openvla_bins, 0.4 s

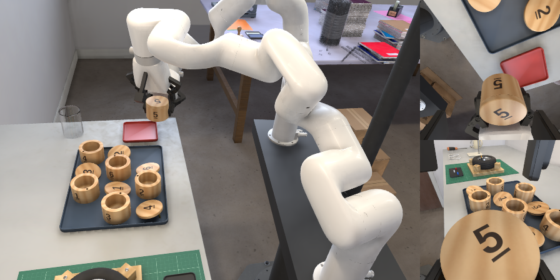R -174 -106 1157, -16 84 -52, -99 -14 7, 74. L -164 -134 1060, 2 62 78, -96 -20 19, 89. Camera 734, 7 -81 -58

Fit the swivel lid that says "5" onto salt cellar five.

87 128 167 128 137 134 183 134 147 81 128 128 128 254
